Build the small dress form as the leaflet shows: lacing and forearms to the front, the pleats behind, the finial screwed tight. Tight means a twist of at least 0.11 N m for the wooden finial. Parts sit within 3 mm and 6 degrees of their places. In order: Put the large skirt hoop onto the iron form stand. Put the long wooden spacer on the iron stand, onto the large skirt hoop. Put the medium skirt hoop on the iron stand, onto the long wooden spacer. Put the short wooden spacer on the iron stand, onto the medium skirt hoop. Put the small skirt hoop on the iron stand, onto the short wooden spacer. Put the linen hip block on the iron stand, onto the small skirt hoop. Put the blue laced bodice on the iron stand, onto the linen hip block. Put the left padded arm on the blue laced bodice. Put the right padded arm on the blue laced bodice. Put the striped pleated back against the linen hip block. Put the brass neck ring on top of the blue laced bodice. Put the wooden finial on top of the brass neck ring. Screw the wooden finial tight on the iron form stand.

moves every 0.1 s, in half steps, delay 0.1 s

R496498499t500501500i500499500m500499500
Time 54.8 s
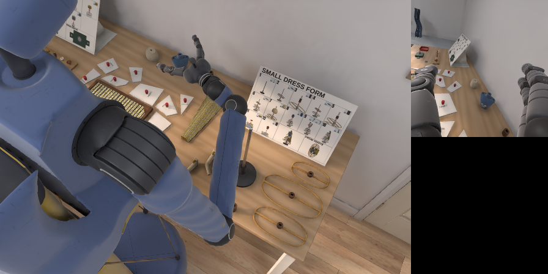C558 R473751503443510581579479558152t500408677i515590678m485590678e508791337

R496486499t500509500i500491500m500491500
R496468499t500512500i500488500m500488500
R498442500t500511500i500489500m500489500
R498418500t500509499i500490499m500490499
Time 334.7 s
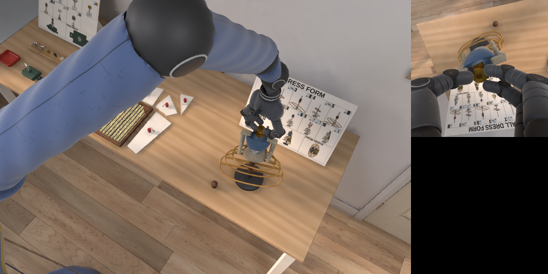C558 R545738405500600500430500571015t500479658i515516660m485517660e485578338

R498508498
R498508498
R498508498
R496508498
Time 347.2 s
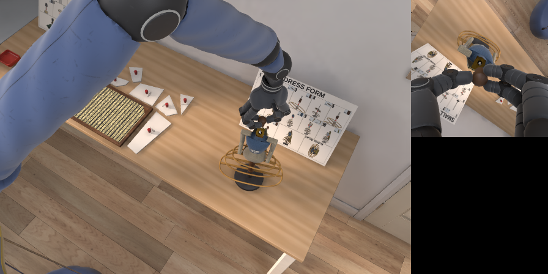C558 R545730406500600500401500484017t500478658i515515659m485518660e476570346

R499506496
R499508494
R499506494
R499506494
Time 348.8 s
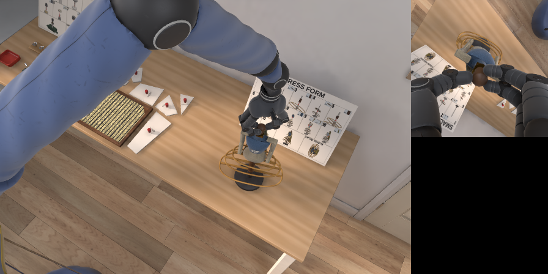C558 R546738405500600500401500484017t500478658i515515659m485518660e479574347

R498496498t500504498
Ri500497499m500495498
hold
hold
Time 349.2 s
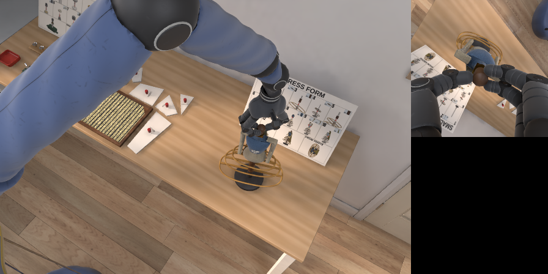C558 R546739405500600500401500484017t500478658i515516660m485518660e480575347

hold
hold
R498496498500542500500
R498496500500584500500t500504498
R498498500502606500500m500494498
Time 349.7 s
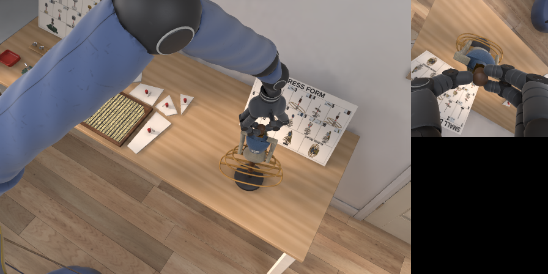C558 R546739405500600500400500503017t500478658i515516660m485518660e481575345

R498498500502608500500
R498496500500610500500
R500496502500608500500e534544472
R500498502500608500500
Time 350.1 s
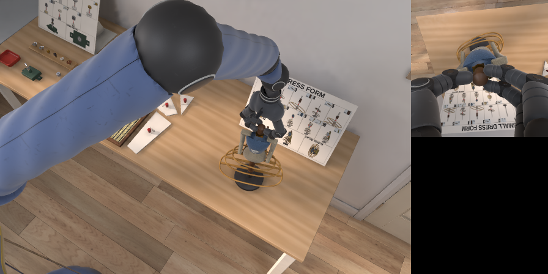C558 R545739405500600501430499572016t500478658i515516660m485518660e488581334

R500496502500608498500
R500496500500608500500
R500498500500608500500
R500498498500608500500
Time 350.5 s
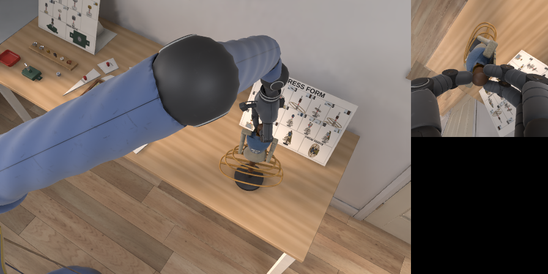C558 R546739405500600501499499600016t500478658i515516660m485517660e493588325

R500498500500608500500e526548485
R500498500500608500500
R498498500500602500500
R500498498500566500500
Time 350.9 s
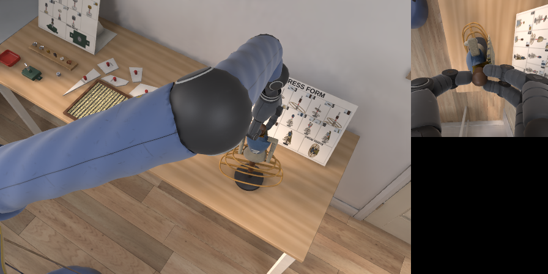C558 R546739405500600501569499572016t500477658i515515660m485517660e498596318

hold
R500496498498504500500
hold
hold
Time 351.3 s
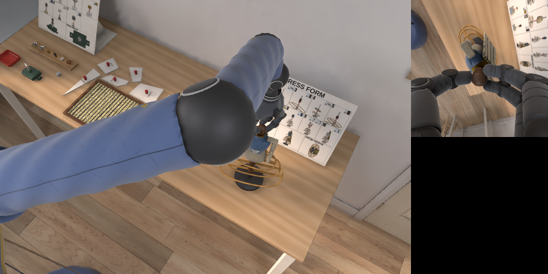C558 R546739405500600500582500557016t500477658i515515660m485517660e500599316

Rt500504498i500499499m500497498
Rt500501500i500499500m500499500
Rt500499500i500501500m500501500
Rt500498500i500502500m500502500
Rt500497500i500504500m500504500
Rt500496500i500505500m500505500
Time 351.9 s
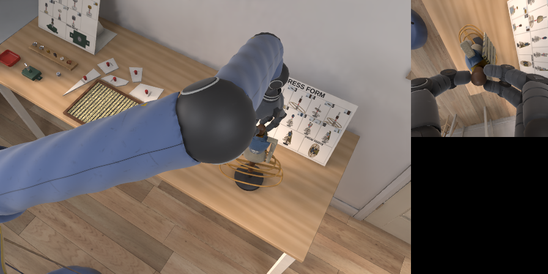C558 R546738405500600500582500557021t500474659i515516660m485518660e500599317

Rt500492499i500511500m500510499
R498498498t500492500m500508500
Rt500496500m500506500
Rt500502500
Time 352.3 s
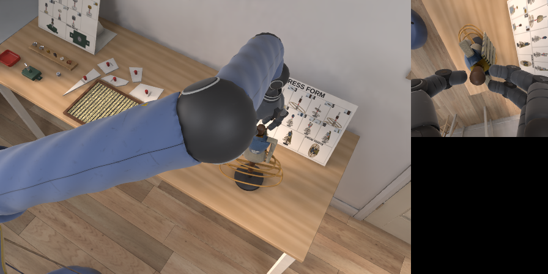C558 R546739405500600500582500557038t500467659i515526660m485527660e500599317

hold
Ri500501500
R498496498500494500500
R498496498500458500500
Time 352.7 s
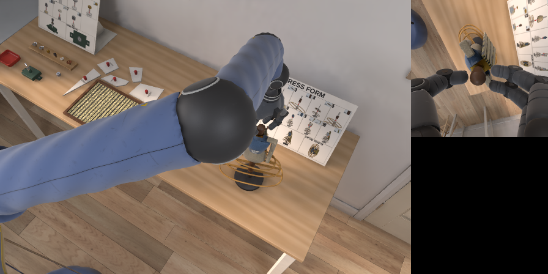C558 R546739405500600500582500557037t500469658i515528660m485528660e500599317

R496496498500418500500
R496496498500394500500
R498496498500392500500
R498498498500392500500e480470548
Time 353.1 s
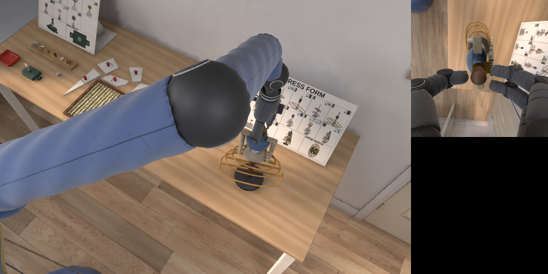C558 R546739405501600500536500593037t500470658i515528660m485528660e497594320

R498498498500392500500
R498496498500390500500
R496496498500392502500
R497496496500392500500
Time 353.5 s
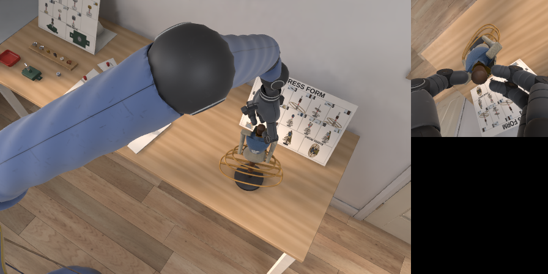C558 R546739405501600500460500591037t500470658i515528660m485528660e492586328

R499496496500392500500e475478553
R499496496500392500500
R499496496500392500500
R498498498500392500500
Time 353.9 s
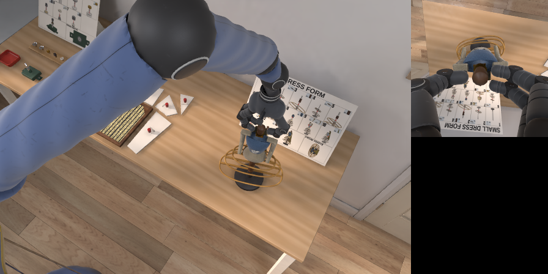C558 R546739405501600500407501536037t500470658i515528660m485529660e485579338

R500496498500392500500e476490559
R499496496500392502500
R499496496500392502500
R499496496502392500500e476502561
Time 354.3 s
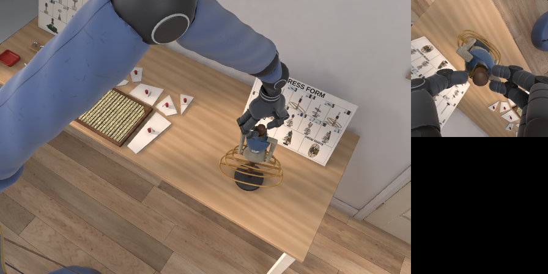C558 R546739405500600499408500460037t500470658i515528660m485529660e479574349

R501496496502392500500
R501496496500394500500
R500496498500392500500
R498496498502392500500
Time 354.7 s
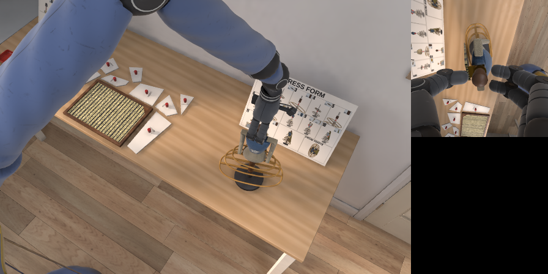C558 R546739405501600499463500407037t500470658i515528660m485529660e471572362

R499496496502392502500
R499496496500392500500e480524564
R500496498500392500500
R498496498500392500500
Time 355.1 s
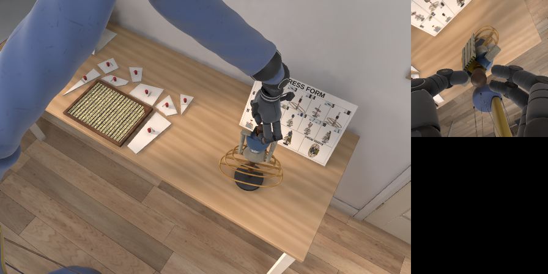C558 R546739405501600500540499408037t500470658i515529660m485529660e465573374

R499496496500392500500
R499496496500392500500
R498496498500392502500e488542559
R498498498500392502500
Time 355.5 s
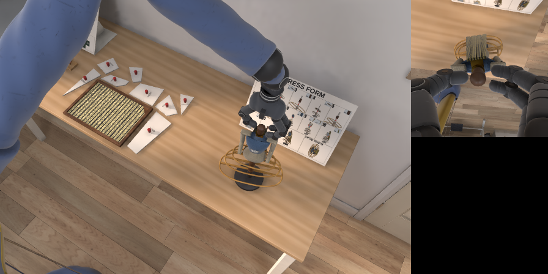C558 R546739405501600500593499464037t500470658i515529660m485529660e458576387

R501498496500400500500
R499496496502436500500
R498496498
hold
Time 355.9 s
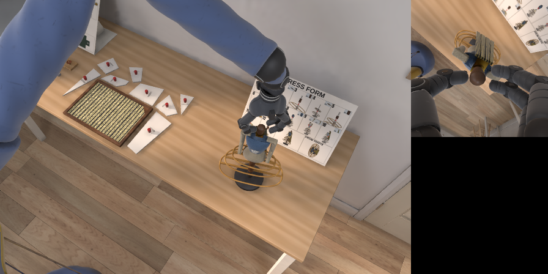C558 R546739405501600500598499521037t500470658i515529660m485529660e454582397

hold
R499496496500500500500
R498496498
R494496497t500505500i500495500m500495500
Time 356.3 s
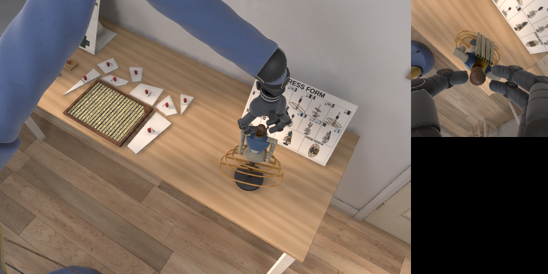C558 R546739405501600500598499521037t500470658i515529660m485529660e454582397

R489496494
R487496492m500495500
Rt500503500i500495500m500495500
R497496496500526500500i500495500m500495500
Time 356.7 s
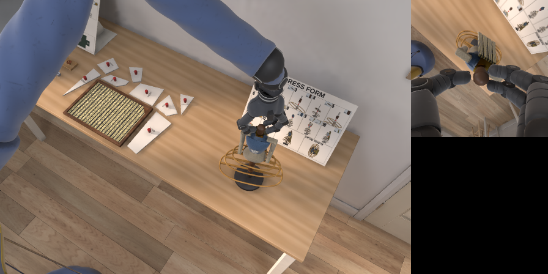C558 R544739405501600500598499521027t500474658i515524660m485524660e453581397

R500498498500570500500t500503500m500495500
R500498498500602500500t500503500i500501500m500495500e537488450
R498498498502614500500t500504500m500495500
R496496498502614500500t500501500i500502500m500500499
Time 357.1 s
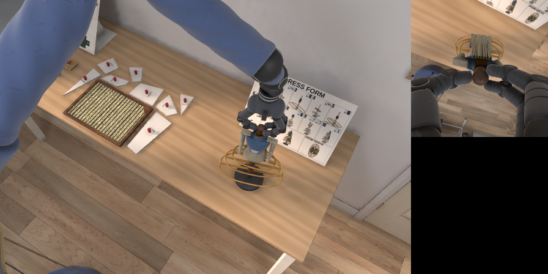C558 R545739405500600500595500469020t500477659i515521660m485518660e456578391

R498496500500616500500t500500499i500497500m500499499
R500498500500616500500t500502498i500495499m500499499e541500447
R500498500500616500500t500504497i500494498m500497498
R500498498500614500500i500497498
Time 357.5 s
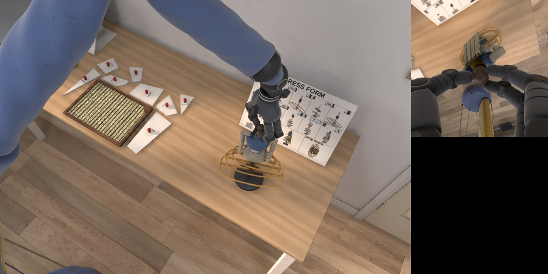C558 R545739405500600501541501409019t500478658i515520660m485517660e463573377

R500496498500614498500t500504499i500496499m500496499
R501496496498614498500t500504499
R501496496500614500500
R501496496500616500500
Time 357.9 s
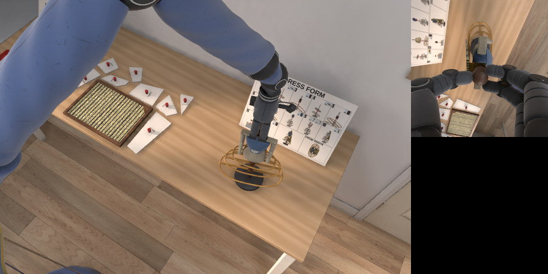C558 R545739405500600500460500408017t500478658i515519660m485516659e470571364

R501498494500614500500t500505498
R499498494500614500500e540528453
R499498494500616500500
R499498494500616500500
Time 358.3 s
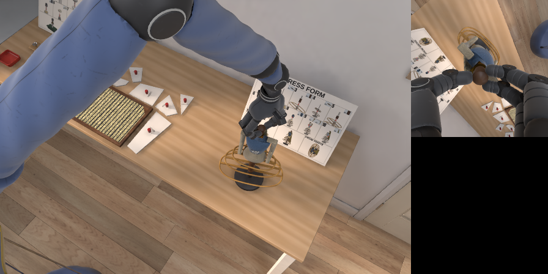C558 R545739405500600501405500468017t500478658i515519660m485516660e477573350

R497498496500614500500
R497498496500614500500
R497498496500614500500
R495498495500612500500e537542466
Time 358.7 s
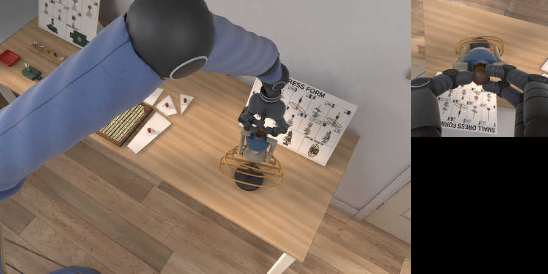C558 R546739404500600501413500548017t500478658i515519660m485516660e485578338

R495498495500612500500
R494498497500610500500
R496498498500610500500
R496498498500608500500
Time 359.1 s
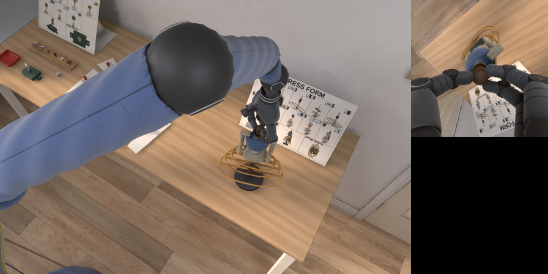C558 R545739404500600501474499597017t500478658i515519660m485516660e491585327

R496498499500610500500
R494498499500610500500e526548483
R494498499498608498500
R494498501500608498500
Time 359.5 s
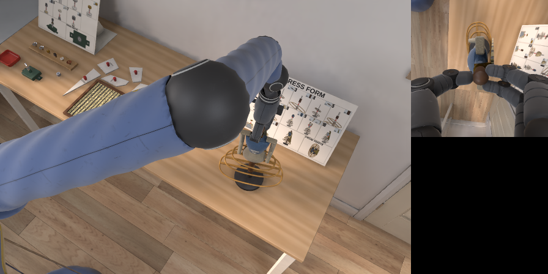C558 R545739404500600501551499586017t500479658i515519660m485516660e497593319

R494498501500608500500
R496498499500602500500
R498498500500566500500
R498498502500526500500
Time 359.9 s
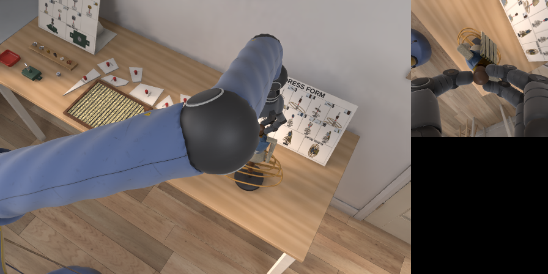C558 R545739404500600500596500529017t500479658i515519660m485516660e501601314

hold
Rt500503499i500495498m500496498
Rt500502499i500496498m500497498
Rt500501500i500499500m500499500
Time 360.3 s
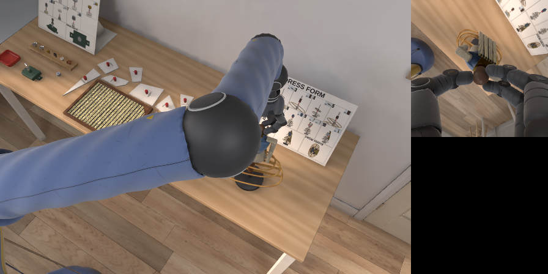C558 R545739404500600500597500524017t500479658i515519660m485516660e501603313

Rt500499500i500501500m500501500
Rt500498500i500502500m500502500
R496498499t500496500i500503500m500503500
Rt500495500i500504500m500504500
Rt500493500i500508500m500511500
Ri500508500m500512500
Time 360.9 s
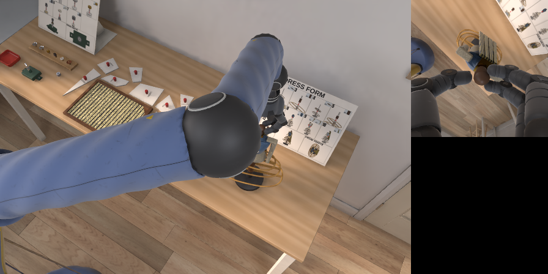C558 R544739404500600500597500524024t500475658i515523660m485520660e501603313

Ri500504500
Rm500503500
R498496498500496500500m500499500
R498496498500462500500
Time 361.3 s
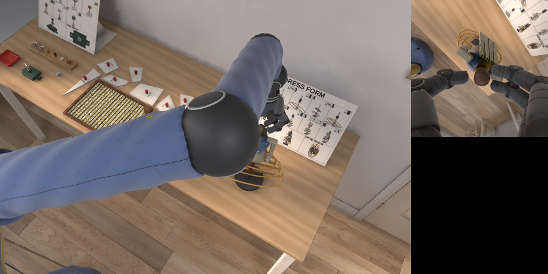C558 R544739404500600500597500525038t500470658i515529660m485531660e501603313

R498496498500422500500m500498500
R498496498500400500500
R499496496500394500500e483466540
R499496496500390500500
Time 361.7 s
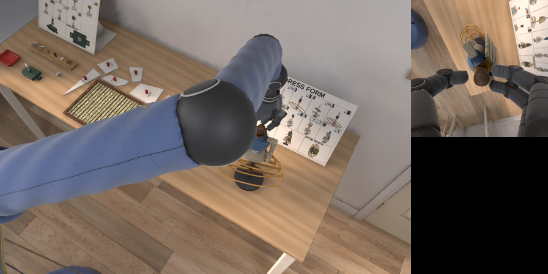C558 R545739404500600500576500565037t500470658i515529660m485529660e499598317

R501496496500390500500
R500498498500392500500
R500498498500390500500
R500496498500390500500e477474550
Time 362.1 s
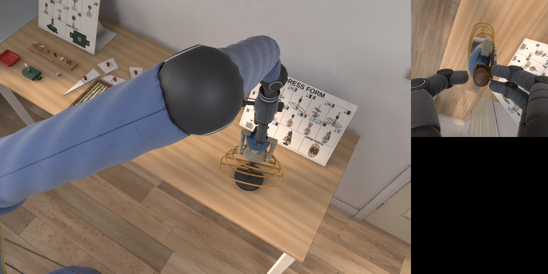C558 R545739404500600500507500600037t500470658i515529660m485529660e494589324

R500496498500392500500
R500496498500390500500
R500496498500388502500
R500496498500386502500e474480559
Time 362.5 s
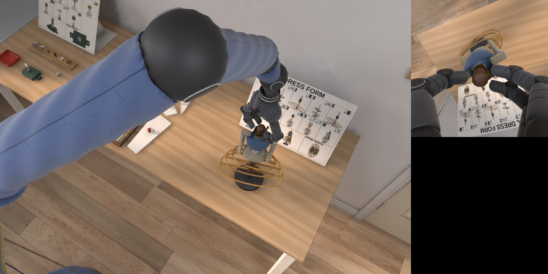C558 R545739404501600500434501575037t500470658i515529660m485529660e488582333

R498496498502386500500
R498496498502386500500
R498496498500386500500
R498496500500384500500e471494569
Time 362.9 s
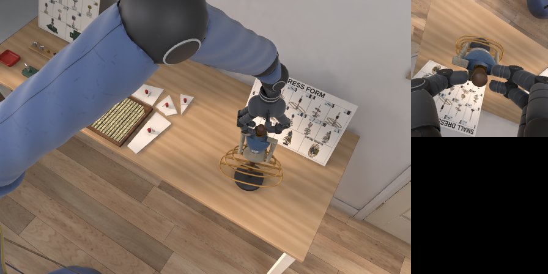C558 R545739404500600500400500502037t500470658i515529660m485529660e482576344

R496498499500384500500
R498496498500386500500
R498496498502386500500
R498496498502386502500e475510565
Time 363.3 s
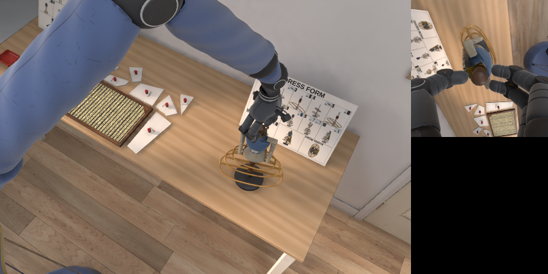C558 R545739405501600499432500427037t500470658i515529660m485529660e474572357

R497496496500386500500
R496496498500384500500
R496496498500386500500
R499496496500386502500
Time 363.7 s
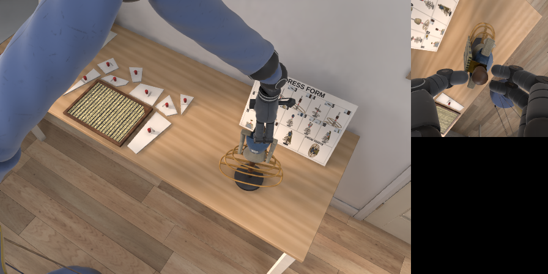C558 R545739405501600500508500400037t500470658i515529660m485529660e466572371

R499496496500384502500
R497496496502384500500
R497496494502386500500e482536562
R497496494500386500500
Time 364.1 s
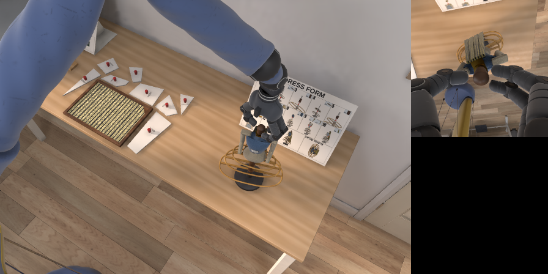C558 R545739405501600500579499439037t500470658i515529660m485529660e459575384

R499496496500386500500
R499496496500404502500
R499498494500444502500
hold
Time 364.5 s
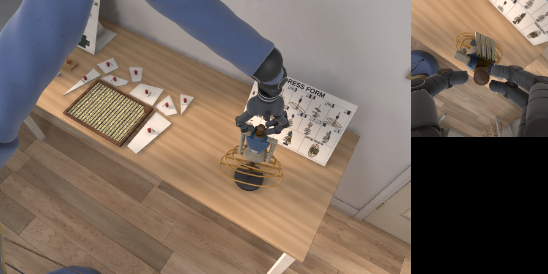C558 R544739405501600500599499513037t500470658i515529660m485529660e454580396

R499496496
hold
hold
Rt500502500i500497500m500498500
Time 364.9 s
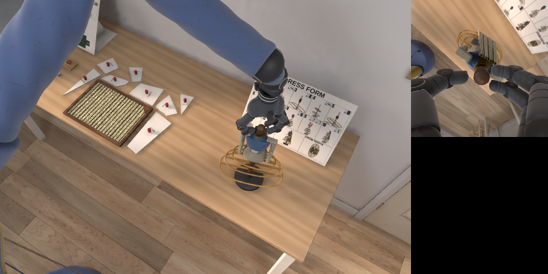C558 R544739404500600500598500521037t500470658i515529660m485529660e453581397

Rt500505500i500495500m500495500
Ri500495500
Ri500495500m500495500
Rt500503500i500495500m500495500
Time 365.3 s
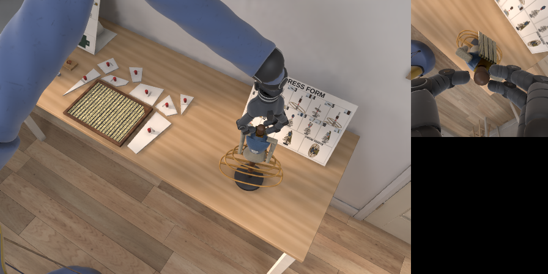C558 R544739405500600500598500521029t500473658i515525660m485525660e454581397

R498496498i500495500m500495500
Rt500503500i500495500m500495500
Rt500503500i500500499m500495500
Rt500504500i500501499m500501500
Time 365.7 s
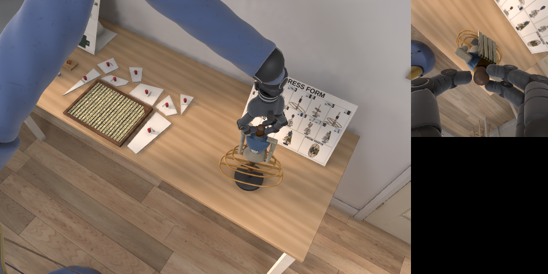C558 R545739405500600500598500521021t500477658i515520661m485520660e454581397

Rt500504500
Rt500499500i500499500m500499499
Rt500500499i500497499m500495498
R498498498500502500500t500501498i500496499m500494498
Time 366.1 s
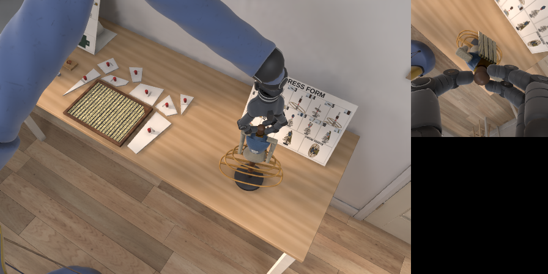C558 R544739405500600500598500521020t500479659i515521660m485521660e454581397

R498498498502536500500t500501499i500497499m500496499
R498496498502582500500
R498496498500608500500t500502499
R498498498500614500500m500497499e537490448
